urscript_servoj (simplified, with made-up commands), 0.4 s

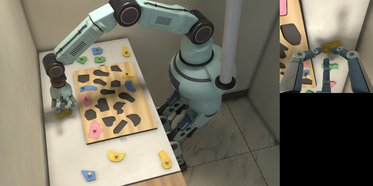R joints -8 49 69 -1 55 39, 601 89 45, -1 0 -100, 86 -51 -1, 30, tips 0 -23 146, 20 11 146, -20 12 146. Torso joints 268. Base. Camera 516 1021 1103, -18 -65 -74, -96 27 0
servoj([-0.1423, 0.8466, 1.2020, -0.0240, 0.9565, 0.6871])
rq_move(201)
set_thumb([0.000, -0.023, 0.146])
set_index([0.020, 0.011, 0.146])
set_middle([-0.020, 0.012, 0.146])
set_torso([0.268])
set_base([0.000, 0.000, 0.0000])

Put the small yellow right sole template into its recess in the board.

servoj([-0.1417, 0.8634, 1.1966, -0.0244, 0.9468, 0.6879])
rq_move(214)
set_thumb([0.000, -0.019, 0.146])
set_index([0.017, 0.009, 0.146])
set_middle([-0.016, 0.010, 0.146])
